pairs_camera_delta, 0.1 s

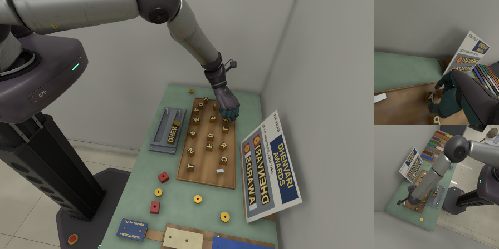R 166 -34 799, -1 68 73, 62 58 -53, 21, tips 15 22 125, 15 72 126, 6 43 74, -10 40 66, -22 39 60. Base. Camera 610, 1 -68 -73

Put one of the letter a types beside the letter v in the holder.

position x=+1 y=+4 z=+2 rotation rx=+0.0 ry=+0.1 rz=-0.1 grip=-1 thumb thumb_x=+0 thumb_y=+0 thumb_z=+0 index index_x=+0 index_y=+0 index_z=+0 middle middle_x=+0 middle_y=+0 middle_z=+0 ring ring_x=+0 ring_y=+0 ring_z=+0 little little_x=+0 little_y=+0 little_z=+0 | base forward=+0 left=+0 turn_left=+0.0
